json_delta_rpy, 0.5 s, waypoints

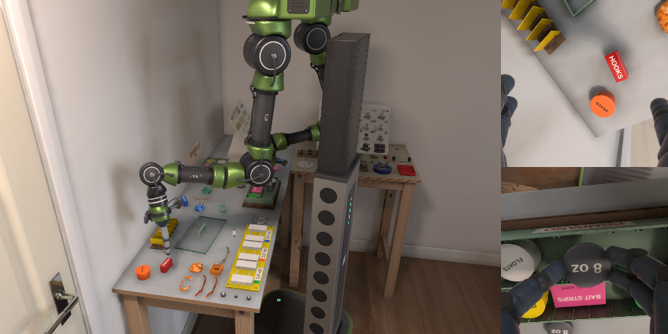R 238 -184 63, 0 0 -100, -27 96 0, 39, tips 0 -28 145, 12 28 146, -12 29 146. L 370 467 143, 30 -16 -94, -82 45 -34, 126, tips 0 75 145, 12 -74 147, -12 -74 147. Base. Camera -384 1289 893, 40 -81 -42, -90 -44 -1

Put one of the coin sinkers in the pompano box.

{"right": {"position": {"x": -0.4, "y": -0.3, "z": -21.7}, "rotation": {"roll": 0.8, "pitch": -0.1, "yaw": -0.1}, "grip": 0.19, "thumb": {"thumb_x": 0.0, "thumb_y": 9.3, "thumb_z": -1.9}, "index": {"index_x": 0.0, "index_y": -8.5, "index_z": -2.0}, "middle": {"middle_x": 0.0, "middle_y": -8.0, "middle_z": -2.0}}, "left": {"position": {"x": -0.4, "y": -0.2, "z": 0.2}}, "base": {"forward": 0.1, "left": 0.0, "turn_left": 0.0}}
